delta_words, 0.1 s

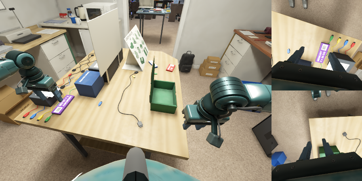R 208 387 221, 0 99 17, -100 0 2, 36. L -412 409 383, 2 100 2, -99 1 14, 82. Base. Head 0 43. Camera 560, 0 68 73, 100 0 0

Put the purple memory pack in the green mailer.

R right 0 L left 38 down 19 away 35 tipnear 1 cw 1 tipleft 1 B500500500
